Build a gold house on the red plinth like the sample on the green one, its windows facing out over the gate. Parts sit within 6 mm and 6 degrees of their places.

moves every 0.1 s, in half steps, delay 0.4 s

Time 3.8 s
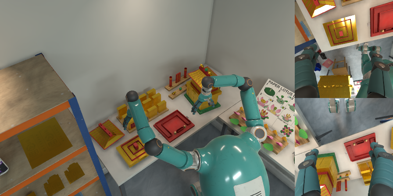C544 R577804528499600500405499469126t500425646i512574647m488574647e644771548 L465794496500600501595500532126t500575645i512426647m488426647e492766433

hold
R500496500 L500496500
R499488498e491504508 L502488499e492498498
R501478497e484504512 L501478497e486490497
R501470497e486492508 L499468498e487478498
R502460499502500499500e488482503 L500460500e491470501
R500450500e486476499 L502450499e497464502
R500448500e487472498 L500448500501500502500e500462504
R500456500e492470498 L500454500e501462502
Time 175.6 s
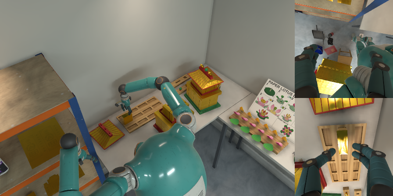C544 R443846565500600501443499582041t500470646i512529647m488528646e510758545 L406760401500600500574500567126t500575645i512426647m488426647e420727332

R501536497t500506499i500496499m500496500
R501542497500498500500t500502500i500498500m500499500
R500536500t500505499i500496499m500496499
R499522498t500504500i500496500m500496500
R499508498i500496500
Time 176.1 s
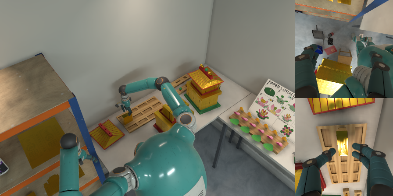C544 R443848565499600502443498582040t500471645i512528647m488528646e510759545 L406760401500600500574500567126t500575645i512426647m488426647e420727332

Rt500504501i500496501m500497501
Ri500496500m500496500
Rt500499500i500496500m500495500
R502498499t500503499i500498499m500498499
R502480499t500507498i500496499m500497499
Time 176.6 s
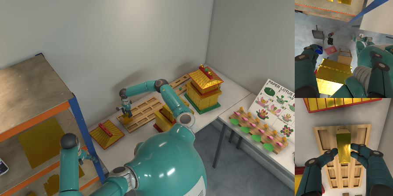C544 R443855565499600502442498582028t500477645i512523646m488523646e509764545 L406760401500600500574500567126t500575645i512426647m488426647e420727332

R504456500t500511496i500495498m500496498
R513430499t500509497e527448502
R527414495t500509497i500493498m500493498e540436504
R547410493e560436506
R567418491e576444506
R581430491e588450503
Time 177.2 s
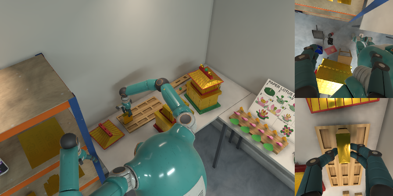C544 R444850565499600502442498582025t500479645i512521647m488521646e511761546 L406760401500600500574500567126t500575645i512426647m488426647e420727332

R590442491
R596452489497500499500
R596448489
R596450489
R593452489
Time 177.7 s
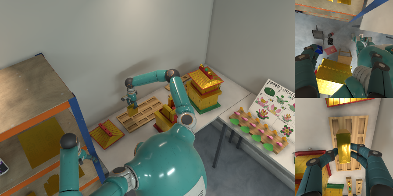C544 R458827563498600503442497581024t500480645i512521646m488521646e529744547 L406760401500600501574500567126t500575645i512426647m488426647e420726331

R595450488
R596450489
R592452490497500499500
R585458491
R572480492
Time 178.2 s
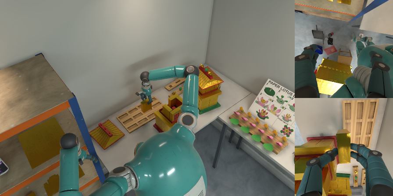C544 R485813561498600503442497581024t500480645i512521646m488521646e558738544 L406760401500600500574500567126t500575645i512426647m488426647e420727332

R552502494
R530520499
R513532499499500498500
R504524500
hold
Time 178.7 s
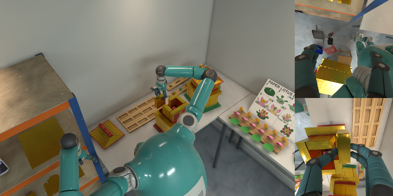C544 R509801558498600503442497582024t500480645i512521646m488521646e582741534 L406760401500600501574500567126t500575645i512426647m488426647e420727332

hold
hold
R510504497503500501500
R519508493504502502500
R516514495
R506520499
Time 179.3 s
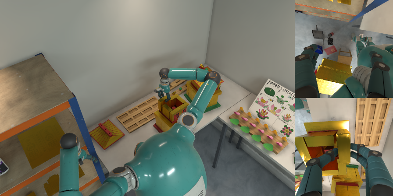C544 R514806558499600502442498581024t500480645i512521646m488521646e585743532 L406760401500600500574500567126t500575645i512426647m488426647e420727332

R501522502
R498522501
R500520500
R502516499
R500508500
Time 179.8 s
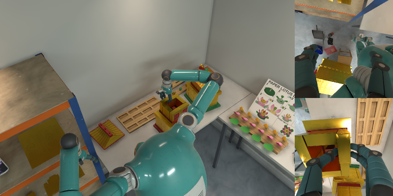C544 R517809557498600504443496582024t500480645i512521646m488521646e588744530 L406760401500600500574500567126t500575645i512426647m488426647e420727332

hold
hold
Rt500504499i500496499m500497499
Rt500500501i500499500m500499500
Rt500498500i500502500m500502500
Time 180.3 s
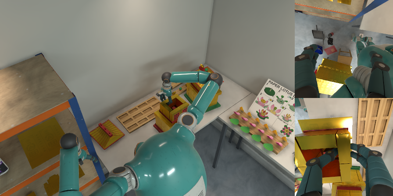C544 R517814557498600504443496582024t500480645i512521646m488521646e588744531 L406760401500600500574500567126t500575645i512426647m488426647e420727332

Rt500497500i500503500m500503500
Rt500497499i500504500m500504500
Rt500497500i500504500m500504500
Rt500496500
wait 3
R500490500
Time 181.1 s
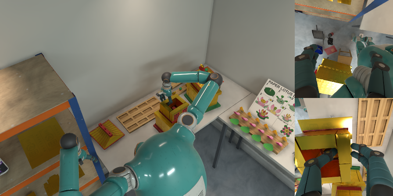C544 R517814557498600504443496582034t500475645i512526647m488526646e588744531 L406760401500600500574500567126t500575645i512426647m488426647e420727332

R500470500
R492448498500496500500
R482430497500492500500
R466432494500486500500
R450454490499480498500e457472518
R435484488499474498500
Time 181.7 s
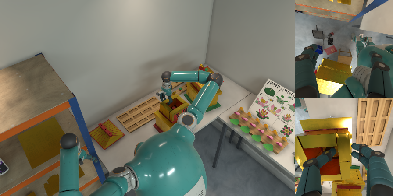C544 R517811557498600504443496582037t500472645i512527647m488527646e588744531 L406760401500600500574500567126t500575645i512426647m488426647e420727332

R426508488502468499500
R420530487502466499500
R417538486500464500500
R415542486500464500500
R417542486500466500500
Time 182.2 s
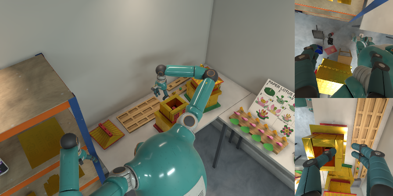C544 R506797555498600503430496572037t500472645i512527647m488527646e579738535 L406760401500600500574500567126t500575645i512426647m488426647e420727332

R417542486500466500500e415500521
R417542486500464500500e411504516
R417542486500464500500e410514514
R417542486500466500500e415516509
R417540486501466502500
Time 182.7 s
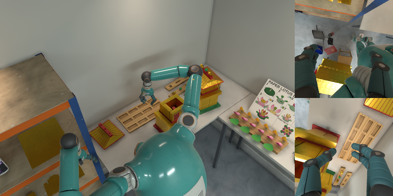C544 R483807551498600502410498545037t500472645i512527647m488527646e557736543 L406760401500600500574500567126t500575645i512426647m488426647e420727332

R417542486501464502500
R416544485500464500500
R415542486500464500500
R417540486501466502500
R417540486501466502500e418534479
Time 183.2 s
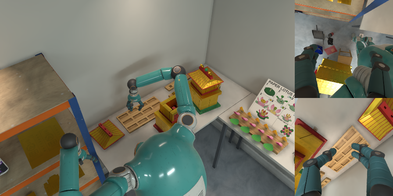C544 R459819547498600501401498512037t500472645i512527647m488527646e533740546 L406760401500600500574500567126t500575645i512426647m488426647e420727331

R417540486501464502500e416536473
R416542485501464502500
R416544485500464500500
R415540486501464502500
R417538486501466502500
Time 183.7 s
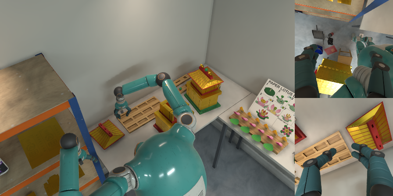C544 R436831542498600500402498478037t500472645i512527647m488527646e509750543 L406760401500600500574500567126t500575645i512426647m488426647e420727332

R420536487501468502500
R433530489503472501500
R449522493503478501500
R470512497501488502500
R489506502501496502500
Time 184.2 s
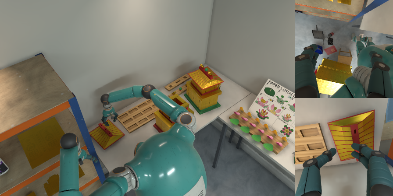C544 R413843538498600498415498447037t500472645i512527647m488527646e486765531 L406760401500600500574500567126t500575645i512426647m488426647e420727332

hold
hold
hold
R500512500t500502500i500498500m500499500
R502526499t500506499i500496499m500496499
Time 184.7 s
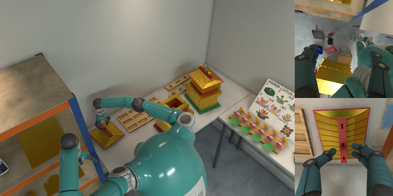C544 R402849536498600498425497434037t500472645i512527647m488527646e473775516 L406760401500600500574500567126t500575645i512426647m488426647e420727332

R502536496t500502500i500498500m500499500
R502536499501502502500t500505498i500495499m500496499
R502532499t500498501i500501501m500500501
R502526499t500503501i500497501m500497501
R501516497i500496501m500491501
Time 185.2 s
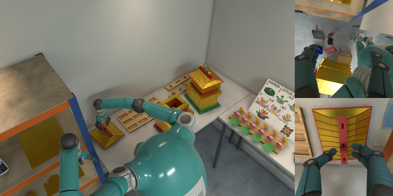C544 R402852536498600498425498434034t500474645i512525646m488526646e473777516 L406760401500600500574500567126t500575645i512426647m488426647e420727331

R499506498t500505500i500494500m500495500
Rt500506500i500494500m500494500
Rt500503499i500497499m500498499
Rt500506498i500495498m500495498
R501496502t500509496i500493497m500492497
